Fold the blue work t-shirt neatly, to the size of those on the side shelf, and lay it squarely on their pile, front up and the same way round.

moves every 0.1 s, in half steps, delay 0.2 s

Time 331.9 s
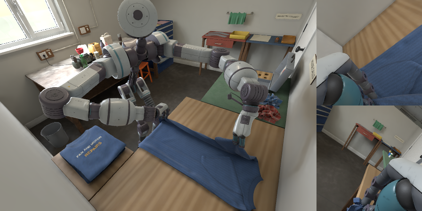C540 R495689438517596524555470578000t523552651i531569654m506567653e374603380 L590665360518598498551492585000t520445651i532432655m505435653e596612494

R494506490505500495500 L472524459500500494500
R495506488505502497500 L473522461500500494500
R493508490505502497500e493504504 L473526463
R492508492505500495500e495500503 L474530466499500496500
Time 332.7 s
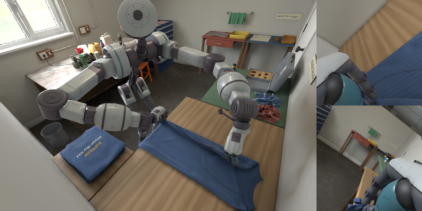C540 R492692434523592531554462575000t523552651i532569654m506567653e368607382 L578674344524597499551489585000t520445651i532432655m505435653e583615478

R495512495505500495500 L483540479500500494500
R497512495505500495500 L486542482
R497512495505500497500e502502499 L489544487499502496500
R499510498505500497500e505496497 L493540490499502496500
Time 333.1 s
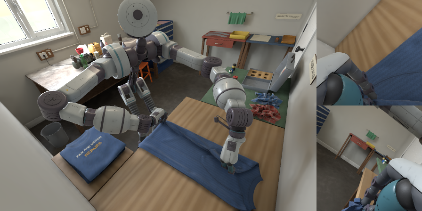C540 R492693433525591534553458574000t523552651i532569654m506567653e367609383 L574682339527596499551487585000t520445650i532432655m505435653e577618473

R501510498505500497500e507500498 L498534493499500496500
R498510499 L497528495
R498506499502500499500 L496524499501500498500
R500504500 L498518499
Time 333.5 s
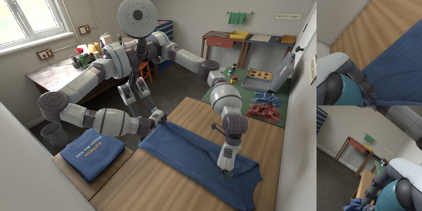C540 R491696432527589538551454572000t523552651i532569654m506567653e367610382 L573691337530596498551486585000t520445650i532432655m505435653e573622470

L500510500499500498500
R500502500
hold
hold
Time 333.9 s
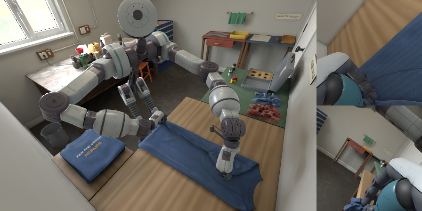C540 R491697432528588539551452572000t523552651i532569654m506567653e368611382 L572695337531595498551485585000t520445650i532432655m505435653e572624470

L500500500
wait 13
R499500498
R496500493 L499500498
R493500488 L497500495
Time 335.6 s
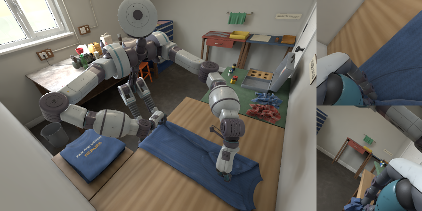C540 R491697432528588539551453572000t523552651i532569654m506567653e367611383 L572695337531595498551485585000t520445650i532432655m505435653e573624470

R489500487 L497500495
R490500485 L497500495
R490500485 L497500495
R493500488
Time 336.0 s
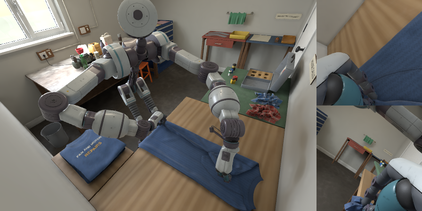C540 R490697430528588539551452572000t523552651i532569654m506567653e366611383 L572695336531595498551485585000t520445650i532432655m505435653e572624469

R494500492 L499500498
R497500495
L498500499
hold
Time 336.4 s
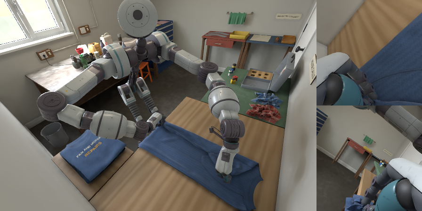C540 R488697428528588539551452572000t523552651i532569654m506567653e364611384 L572695336531595498551485585000t520445650i532432655m505435653e571624469

hold
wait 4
L501500498
R499500498493500504500t502521491i498483493m500495497 L497500495497500503500t504481492i497518492m501506497
R495498495485500510500t500509497i498491497m500499499 L494500492495500505500t503492498i497511496m501502499
